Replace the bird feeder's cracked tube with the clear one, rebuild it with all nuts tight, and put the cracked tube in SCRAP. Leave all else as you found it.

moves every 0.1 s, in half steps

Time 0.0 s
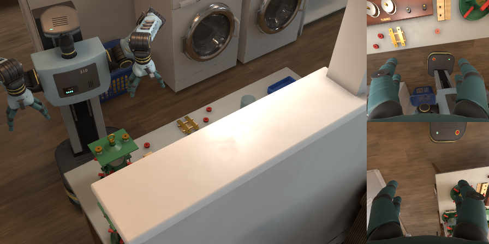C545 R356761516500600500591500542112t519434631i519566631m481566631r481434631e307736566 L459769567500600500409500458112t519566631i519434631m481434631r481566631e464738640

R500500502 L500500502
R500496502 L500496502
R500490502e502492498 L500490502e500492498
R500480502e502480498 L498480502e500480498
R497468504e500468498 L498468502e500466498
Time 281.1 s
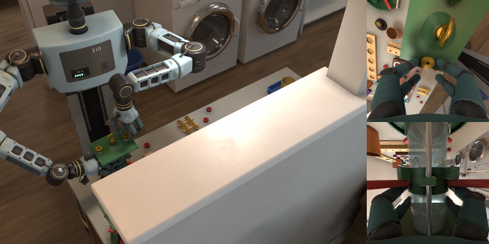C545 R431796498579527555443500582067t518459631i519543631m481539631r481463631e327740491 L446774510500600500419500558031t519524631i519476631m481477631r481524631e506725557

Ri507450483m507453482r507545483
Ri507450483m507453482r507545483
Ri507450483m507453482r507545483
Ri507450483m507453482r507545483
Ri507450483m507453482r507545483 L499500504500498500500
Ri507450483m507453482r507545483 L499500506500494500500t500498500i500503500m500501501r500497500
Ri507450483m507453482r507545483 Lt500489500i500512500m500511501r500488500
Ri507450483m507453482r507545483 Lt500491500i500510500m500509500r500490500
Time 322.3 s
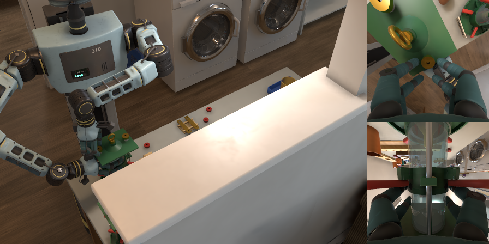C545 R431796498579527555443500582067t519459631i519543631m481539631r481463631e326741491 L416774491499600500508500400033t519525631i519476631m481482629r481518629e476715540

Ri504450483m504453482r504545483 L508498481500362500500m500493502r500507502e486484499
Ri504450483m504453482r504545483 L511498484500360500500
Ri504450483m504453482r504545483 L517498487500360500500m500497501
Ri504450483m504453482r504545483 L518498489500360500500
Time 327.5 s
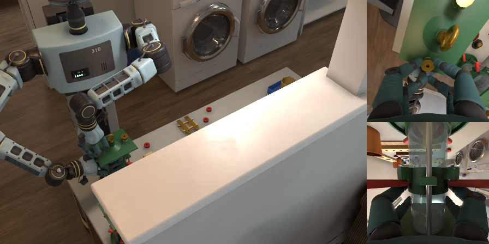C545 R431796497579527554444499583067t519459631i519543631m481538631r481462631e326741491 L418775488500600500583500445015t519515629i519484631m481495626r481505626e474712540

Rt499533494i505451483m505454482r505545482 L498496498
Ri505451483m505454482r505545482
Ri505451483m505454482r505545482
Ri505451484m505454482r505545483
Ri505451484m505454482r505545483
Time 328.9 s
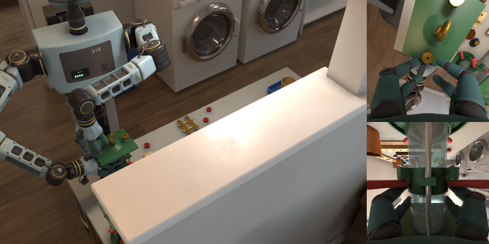C545 R431796498579527555443500582067t519459631i519542631m481538631r481462631e326741491 L418769487500600500586500449033t519524630i519475631m481480629r481519629e474710540

Ri505451484m505454482r505545483 L514490501500434500500t500501501r500506502
Ri505451483m505454482r505545482 L512492500500444500500m500496501r500504501
Ri505451483m505454482r505545482 L508496502500466500500
Ri505451483m505454482r505546482 L504498503500484500500
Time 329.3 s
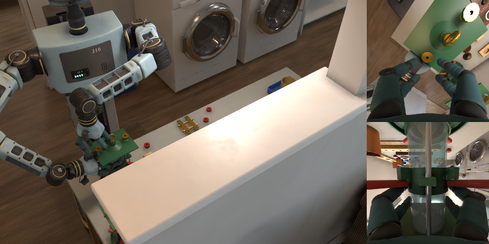C545 R431796498579527555443500582067t519459631i519542631m481538631r481462631e326741491 L420768486500600500597500477034t519525631i519475631m481476631r481524631e474709541

Ri505451483m505454482r505545482
Ri505451484m505454482r505545483
Ri505451484m505454482r505545483
Ri505451483m505454482r505546482
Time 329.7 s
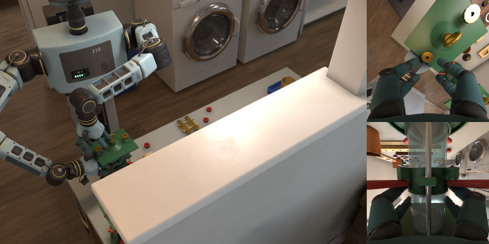C545 R431796498579527555443500582067t519459631i519542631m481538631r481462631e326741491 L420768486500600500598500479034t519525631i519475631m481476631r481524631e474709541

Ri505451483m505454482r505546482
Ri506451483m505454482r505546482
Ri506451484m505454482r505545483
Ri506451484m505454482r505545483
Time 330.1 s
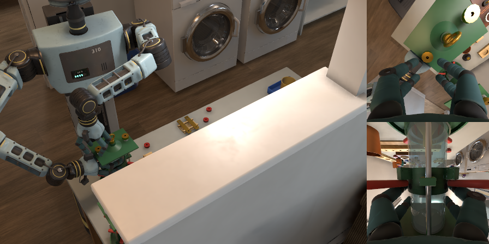C545 R431796498579527555443500582067t519459631i519542631m481538631r481462631e326741491 L420768486500600500598500478034t519525631i519475631m481475631r481524631e474709541

Ri506451484m505454482r506545482
Ri506451483m505454482r506545482
Ri506451483m505454482r506546482
Ri506451483m505454482r506546482
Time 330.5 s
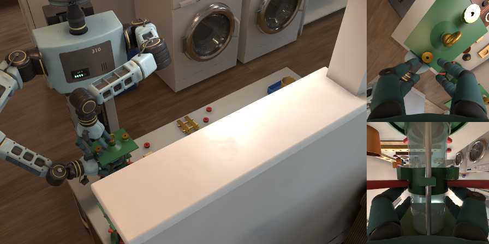C545 R431796498579527555443500582067t519459631i519542631m481538631r481462631e326741491 L420768486500600500598500478034t519525631i519475631m481475631r481524631e474709541

Ri506451484m506454482r506545482
Ri506451484m506454482r506545482 L501506506
Ri506451484m506454482r506545482 L501518506500502500500
Ri506451484m506454482r506545482 L498528508
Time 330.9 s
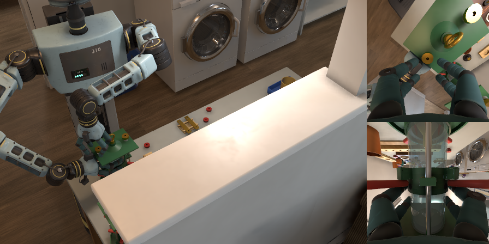C545 R431796498579527555443500582067t519459631i519542631m481538631r481462631e326741491 L420770486500600500598500478034t519525631i519475631m481475631r481524631e474709541

Ri506451483m506454482r506546482 L499530506500504500500
Ri506451484m506454482r506545482 L499526506
Ri506451484m506454482r506545482
Ri506451483m506454482r506545482 Lt500488500i500512500m500511500r500489500
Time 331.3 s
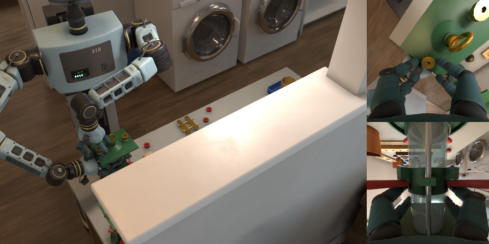C545 R431796498579527555443500582067t519459631i519542631m481538631r481462631e326741491 L420774487500600500597500476033t519525631i519475631m481476631r481524631e474711540

Ri506451483m506454482r506546482
Rt499533493i506451483m506454482r506546482 Lt500489500i500511500m500511500r500489500
Ri506451484m506454482r506545482 Lt500492496i500513494m500512495r500489495
Ri506451484m506454482r506545482 L501500504500498500500t500479488i500532481m500527483r500473483
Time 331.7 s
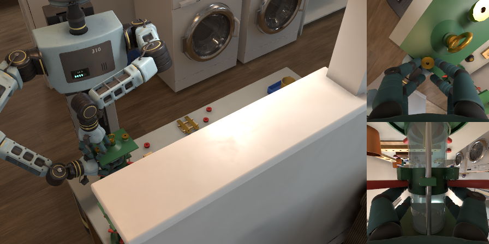C545 R431796498579527555443500582067t519459631i519542631m481538631r481462631e326741491 L420774487500600500597500477019t519517631i519482631m481490629r481510629e475711540

Ri506451483m506454482r506545482 Lt500469479i500545465m500538469r500462469
Ri506451483m506454482r506545482 Li500545465m500531474r500469474
Ri506451483m506454482r506545482 Lt499467480i500546464m500532474r500468474
Ri506451483m506454482r506545482
Ri506451483m506454482r506545482 Lt499468481
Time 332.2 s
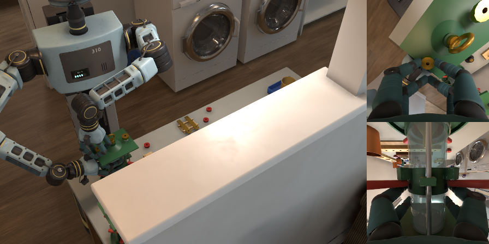C545 R431796498579527554443500582067t519459631i519542631m481538631r481462631e326741491 L420775487500600500597500478017t519516630i519483631m481495626r481505625e475711540

Ri506451483m506454482r506545482
Ri506451483m506454482r506545482
Ri506451483m506454482r506545482
Ri506451483m506454482r506545482
Ri506451483m506454482r506545482
Ri506451483m506454482r506545482
Ri506451483m506454482r506545482 L500496502498502500500
Ri506451483m506454482r506545482 L499496504498512500500
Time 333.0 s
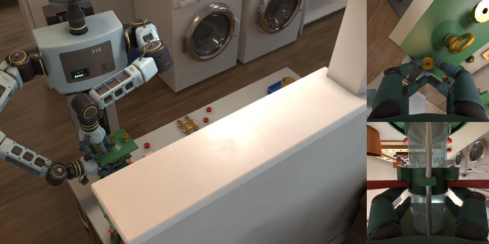C545 R431796498579527554443500582067t519459631i519542631m481538631r481462631e326741491 L420775487500600500597500478017t519516630i519483631m481495626r481505626e475711540

Ri506451483m506454482r506545482 L497496504500524500500
Ri506451483m506454482r506545482 L495498505500534498500
Ri506451483m506454482r506545482 L495498505500536498500
Ri506451483m506454482r506545482 L495498505500538500500
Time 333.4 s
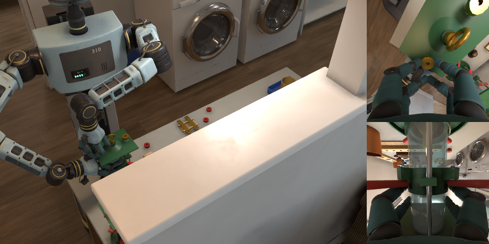C545 R431796498580527554444500583067t519459631i519542631m481538631r481462631e326741491 L419775487500600500593500463017t520516630i519483631m481495626r481505626e474712540

Ri506451483m506454482r506546482 L497498506500534500500
Ri506451483m506454482r506546482 L497496504500524500500
Ri506451483m506454482r506546482 L500496502
Ri506451484m506454482r506546482
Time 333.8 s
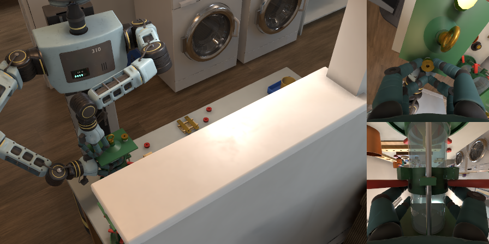C545 R431796498579527554444500583067t519459631i519542631m481538631r481462631e326741491 L419775488500600500586500449015t519515629i519484630m481495626r481505626e474712540

Ri506451484m506454482r506546482
Ri506451484m506454482r506546482
Ri506451483m506454482r506546482
Ri506451483m506454482r506546482
Ri506451483m506454482r506546482
Ri506451483m506454482r506546482
Ri506451484m506454482r506546482
Ri506451484m506454482r506546482 Lt499470482i500545463
Ri506451484m506454482r506546482 Lt499472485i500542468m500529477r500471477
Ri506451483m506454482r506546482 L498496498t500487494i500522489m500515491r500485491
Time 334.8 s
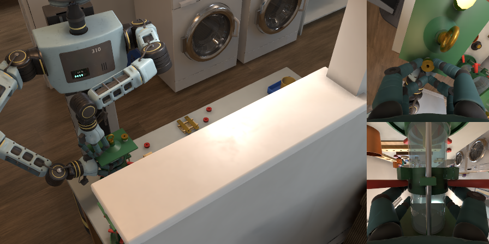C545 R431796498579527555443500582067t519459631i519542631m481538631r481462631e326741491 L419775488500600500586500449015t519515629i519484630m481495626r481505626e474712540

Ri506451483m506454482r506546482 L497496495t500501500i500499500m500499500r500501500
Ri506451483m506454482r506546482 L495496495t500502500i500497500m500498500r500502500
Ri506451484m506454482r506546482 L496496497498498500500t500504500i500496500m500496500r500504500
Ri506451484m506454482r506546482 L503496496498470500500t500506500i500495500m500490502r500510502
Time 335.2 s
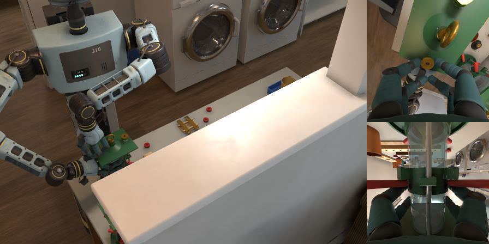C545 R431796498579527555443500582067t519459631i519542631m481538631r481462631e326741491 L418774487500600500586500449024t519519630i519479631m481492626r481508626e473712540

Ri506451484m506454482r506545482 L511498498498432500500t499506501i500496500m500487504r500512504
Ri506451484m506454482r506545482 L513498498500428500500t499504501m500488504r500512504
Ri506451484m506454482r506545482 L510498502500450500500t500501501i500499500m500491503r500509503
Ri506451484m506454482r506545482
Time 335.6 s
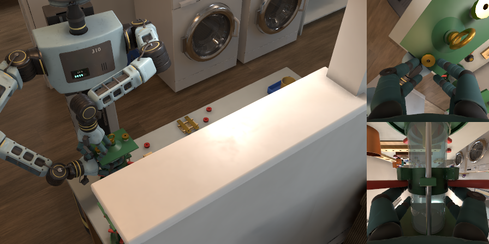C545 R431796498579527555443500582067t519459631i519542631m481538631r481462631e326741491 L420774486500600500598500481032t518524631i519476631m481480630r481520630e474711540

Ri506451484m506454482r506545482 L501500504m500496501r500504501
Ri506451484m506454482r506546482
Ri506451484m506454482r506546482
Ri506451484m506454482r506546482
Ri506451484m506454482r506545482
Ri506451484m506454482r506545482 L501498504
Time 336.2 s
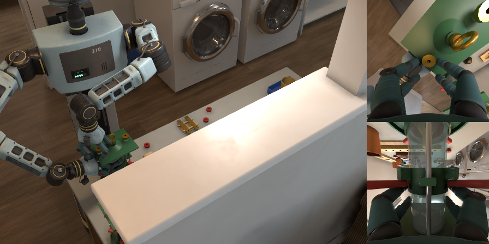C545 R431796498579527555443500582067t519459631i519542631m481538631r481462631e326741491 L420774486500600500599500483032t519524631i519476631m481476631r481524631e474711540

Ri506451484m506454482r506546482 L502498509500504502500
Ri506451484m506454482r506546482 L504498511500508502500t500492500i500508500m500508500r500492500
Ri506451483m506454482r506546482 Lt500488500i500511500m500512500r500488500
Ri506451484m506454482r506546482 Lt500495500i500504500m500504500r500496500
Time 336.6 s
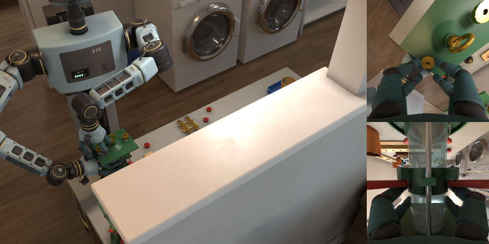C545 R431796498579527555443500582067t519459631i519542631m481538631r481462631e326741491 L420774487500600500598500480021t519518632i519481631m481484631r481516631e475711540

Ri506451484m506454482r506545482 L499500504500502500500t500491496i500515494m500515494r500485494
Ri506451484m506454482r506545482 Lt500479488i500534480m500531481r500470481
Ri506451484m506454482r506545482 Lt499468479i500546464m500542465r500458466
Ri506451483m506454482r506545482 Lt499469481i500544466m500532473r500468474
Ri506451483m506454482r506545482 L501498504500502500500t499468481i500546465m500532473r500468474
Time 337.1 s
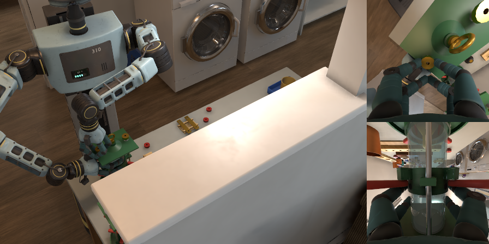C545 R431796498579527554443500582067t519459631i519542631m481538631r481462631e326741491 L420775487500600500598500480017t519516629i519483630m481496626r481505625e475711540

Ri506451483m506454482r506545482 Lt500468481
Ri506451483m506454482r506546482
Ri506451484m506454482r506546482
Ri506451484m506454482r506546482
Ri506451483m506454482r506545482
Ri506451483m506454482r506545482
Ri506451483m506454482r506545482
Ri506451483m506454482r506546482 L499496504498510500500
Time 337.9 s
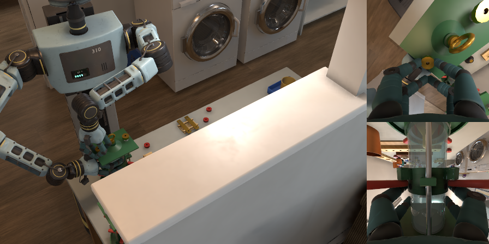C545 R431796498579527554444500583067t519459631i519542631m481538631r481462631e326741491 L420775487500600500598501479017t519516629i519483630m481495626r481505626e475711540

Ri506451483m506454482r506546482 L497496506498520500500
Ri506451484m506454482r506545482 L495498505498530500500
Ri506451483m506454482r506545482 L495498505500534500500
Ri506451483m506454482r506545482 L495498505500536500500
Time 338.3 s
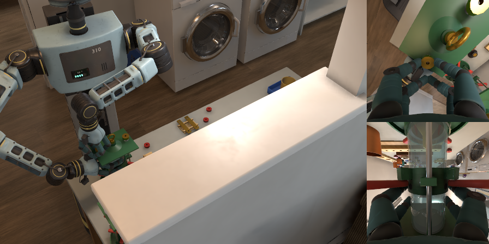C545 R431796498580527554444500583067t519459631i519542631m481538631r481462631e326741491 L419774487499600500593501464017t520516629i519483630m481495626r481505626e475712540

Ri506451483m506454482r506545482 L495498507500538500500
Ri506451483m506454482r506546482 L497498507500530500500
Ri506451483m506454482r506546482 Lt498469482i500547464
Ri506451483m506454482r506546482
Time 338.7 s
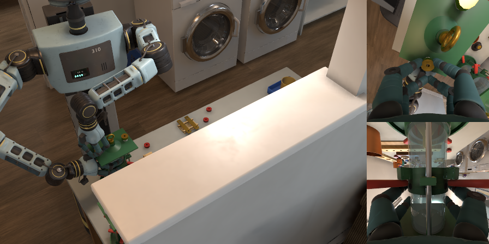C545 R431796498580527554444500583067t519459631i519542631m481538631r481462631e326741491 L419775488499600500587501450015t519515629i519484630m481495626r481505626e475712540

Ri506451483m506454482r506546482
Ri506451484m506454482r506546482
Ri506451484m506454482r506546482
Ri506451483m506454482r506546482 L498498500t499479490i500533480m500523485r500477485
Ri506451483m506454482r506546482 L498496498t500495498i500509497m500506497r500494497
Ri506451484m506454482r506546482 L497496495t500501500i500498500m500499500r500501500
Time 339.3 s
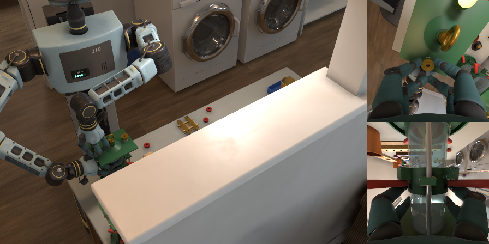C545 R431796498579527554443500582067t519459631i519542631m481538631r481462631e326741491 L419774488499600500586501450018t519517630i519483631m481494626r481506626e475713540

Ri506451484m506454482r506546482 Lt500503500i500497500m500497500r500503500
Ri506451484m506454482r506546482 L498498498498490500500t500505500i500495500m500492501r500508501
Ri506451483m506454482r506545482 L505498497498464500500t499506501i500495500m500488503r500511503
Ri506451483m506454482r506545482 L509500498500444500500t499506501i500496500m500488504r500512504
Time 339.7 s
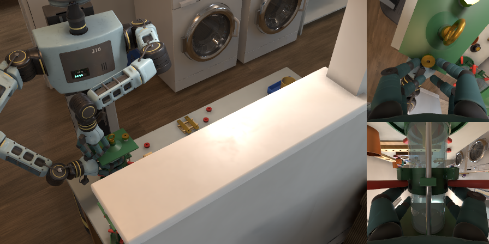C545 R431796498579527555443500582067t519459631i519542631m481538631r481462631e326741491 L419774486500600500591500459029t519523630i519477631m481486628r481514628e474712540

Ri507451484m506454482r506545482 L508498500500452500500t499502501i500498500m500490503r500510503
Ri507451484m506454482r506546482 L506498503500472500500m500493502r500507502
Ri507451484m506454482r506545482 Lr500505501
Ri507451484m506454482r506545482 Lm500497501
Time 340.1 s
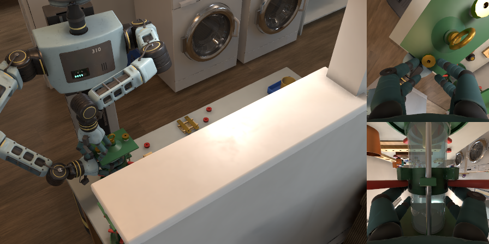C545 R431796498579527555443500582067t519459631i519542631m481538631r481462631e326741491 L419774486500600500597500476032t518524631i519476631m481477631r481523631e474712540

Ri507451484m506454482r506546482
Ri507451483m506454482r506546482
Ri507451484m506454482r506546482
Ri507451484m506454482r506545482
Ri507451484m506454482r506545482 L503500505500498500500
Ri507451484m506454482r506546482 L505500507500496500500t500498500i500502500m500503500r500499500
Ri507451483m506454482r506546482 L506500509t500488500i500512500m500511500r500489500
Ri507451484m506454482r506546482 Lm500511500
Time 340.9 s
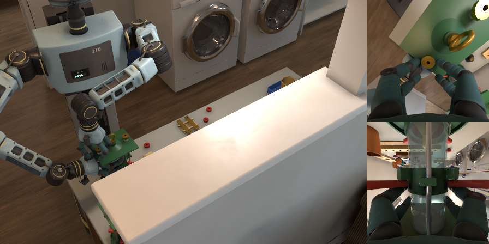C545 R431796498579527555443500582067t519459631i519542631m481538631r481462631e326741491 L420774487500600500597500477026t518521631i519479631m481479631r481521631e475712540

Ri507451484m506454482r506545482 Lt500495499i500509498m500510497r500491498
Ri507451484m506454482r506545482 Lt500485492i500526487m500524487r500477488
Ri507451483m506454482r506546482 Lt500473484i500542471m500537473r500464475
Ri507451483m506454482r506546482 Lt500468480i500546464m500536469r500464470
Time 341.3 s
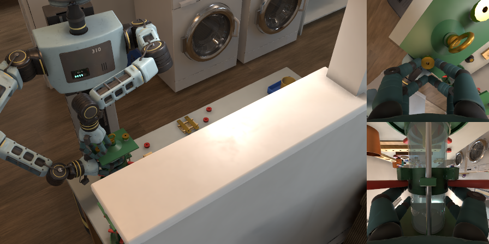C545 R431796498579527555443500582067t519459631i519542631m481538631r481462631e326741491 L420775487500600500597500478018t518517630i519483631m481496626r481506626e475712540

Ri507451483m506454482r506546482 L502498502500502500500t500467480i500547463m500533472r500467472
Ri507451484m506454482r507545482 Lr500467473
Ri507451484m506454482r507546482
Ri507451483m506454482r507546482 Lt500468481
Ri507451483m506454482r507546482
Ri507451483m506454482r507546482
Ri507451483m507454482r507546482
Ri507451483m507454482r507546482
Ri507451483m507454482r507546482 L499498504500504498500
Ri507451483m507454482r507546482 L499498506500514498500
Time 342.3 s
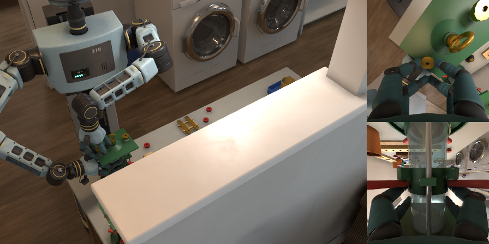C545 R431796498579527554443500582067t519459631i519542631m481538631r481462631e326741491 L420775487500600500597500476017t519516630i519483631m481496626r481505626e475712540

Ri507451483m507454482r507546482 L497498506500526498500
Ri507451483m507454482r507546482 L495498505500534500500
Ri507451483m507454482r507546482 L495498507500536500500
Ri507451483m507454482r507546482 L495498507498538500500
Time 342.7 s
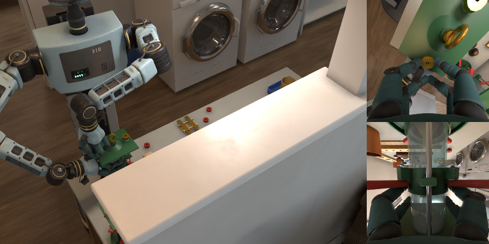C545 R431796498580527554444500583067t519459631i519542631m481538631r481462631e326741491 L419775487500600500591500460018t520516630i519482631m481496626r481505626e474712540

Ri507451483m507454482r507546482 L497498507498534500500
Ri507451483m507454482r507545482 L499498506498524500500
Ri507451483m507454482r507546482 L500498502500512500500
Ri507451483m507454482r507546482
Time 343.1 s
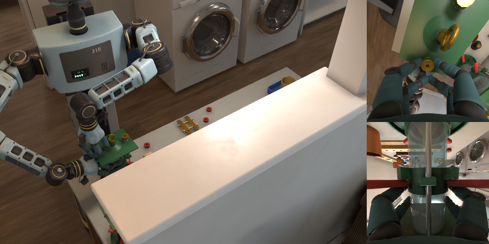C545 R431796498579527554443500583067t519459631i519542631m481538631r481462631e326741491 L419775488500600500585500448015t520515629i519483631m481496626r481505626e475713540

Ri507451483m507454482r507546482 Li501546462
Ri507451483m507454482r507546482
Ri507451483m507454482r507546482 Lt499472484i501544467m500530476r500469476
Ri507451483m507454482r507546482 L498496500t499486494i501523489m500515491r500485491
Ri507451483m507454482r507546482 L496496497t500501500i500499500m500499500r500501500
Ri507451483m507454482r507546482 L497496495t500502500i500497500m500498500r500503500
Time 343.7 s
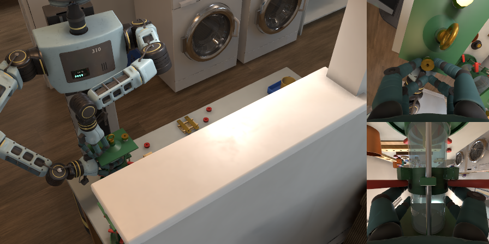C545 R431796498579527555443500582067t519459631i519542631m481538631r481462631e326741491 L419775487500600500585500448020t519517630i519481631m481495626r481507627e474713540

Ri507451484m507454482r507546482 L496496497498498500500t500504500i500496500m500496500r500504500
Ri507451483m507454482r507546482 L502496498498476500500t500506500i500495500m500489502r500509502
Ri507451484m507454482r507545482 L508498500500444500500t499507501i500496500m500487504r500512504
Ri507451484m507454482r507545482 L510498500500438502500t499504501m500487504r500511504
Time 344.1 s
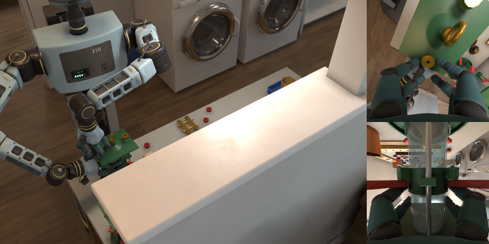C545 R431796498579527555443500582067t519459631i519542631m481538631r481462631e326741491 L419774486500600500593500464032t519524631i519476631m481484629r481517629e474712540

Ri507451484m507454482r507546482 L508498502500458502500t499501501i500499500m500491503r500508503
Ri507451484m507454482r507546482 L504498503500482500500m500494501r500505501
Ri507451484m507454482r507545482 Lm500496501
Ri507451484m507454482r507545482 Lr500502500
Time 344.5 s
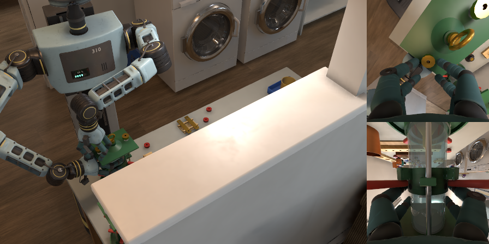C545 R431796498579527555443500582067t519459631i519542631m481538631r481462631e326741491 L420774486500600500597500476032t518524631i519476631m481477631r481523631e474712540

Ri507451483m507454482r507546482
Ri507451483m507454482r507546482 Lr500501500
Ri507451484m507454482r507546482
Ri507451484m507454482r507545482
Ri507451484m507454482r507545482 L503500505498498500500
Ri507451484m507454482r507545482 L505500507498496502500t500491500i500509500m500509500r500492500
Ri507451484m507454482r507546482 Lt500495498i500508498m500508498r500493498
Ri507451483m507454482r507546482 Lt500498500i500501500m500502500r500499500
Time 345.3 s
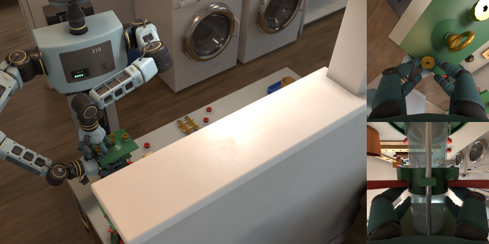C545 R431796498579527555443500582067t519459631i519542631m481538631r481462631e326741491 L420774487500600500597500478022t518519631i519480631m481481631r481519631e475712540

Ri507451484m507454482r507545482 L501498504500500500500t501500500i500501500m500505500r500496500
Ri507451484m507454482r507545482 Lt500501501i500499500m500503501
Ri507451484m507454482r507546482 L499498504500502500500t500501500m500504500
Ri507451483m507454482r507546482 Lm500504500r500496500
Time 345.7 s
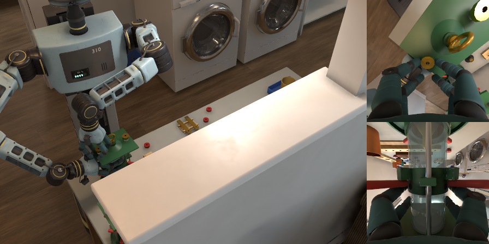C545 R431796498579527555443500582067t519459631i519542631m481538631r481462631e326741491 L420774487500600500597500477025t519520631i519479631m481485631r481516631e475712540

Ri507451483m507454482r507546482 Lt500498500i500502500
Ri507451484m507454482r507545482 Lt500484494i500523490m500522489r500479490
Ri507451484m507454482r507545482 Lt500495500i500505500m500501500r500498500
Ri507451484m507454482r507545482 Lt500494498i500509497m500507497r500494498
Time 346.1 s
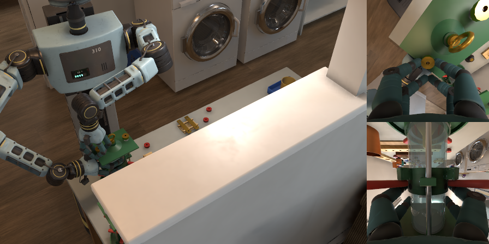C545 R431796498579527555443500582067t519459631i519542631m481538631r481462631e326741491 L420774487500600500597500477020t519518631i519481631m481493629r481508629e475712540

Ri507451483m507454482r507546482 Lt500482492i500528486m500521487r500479488
Ri507451483m507454482r507546482 Lt500470482i500544469m500537470r500464471
Ri507451484m507453482r507545482 Lt500468480i500546464m500537466r500463467
Ri507451484m507454482r507545482 Lm500537467
Ri507451484m507454482r507545482 L499498504500510500500
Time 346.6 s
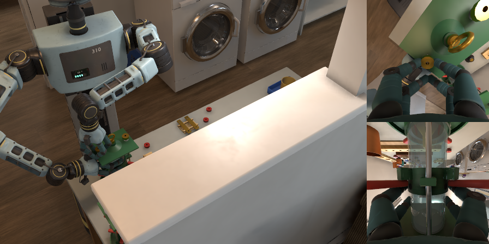C545 R431796498579527554443500582067t519459631i519542631m481538631r481462631e326741491 L420775487499600500597500477017t519516629i519483630m481496628r481506628e475712540

Ri507451483m507454482r507545482 L497498506500520500500t499469482i500546464r500463467
Ri507451483m507453482r507545482 L495498505500530498500
Ri507451483m507454482r507545482 L495498505498534498500
Ri507451483m507454482r507545482 L495498505498536500500
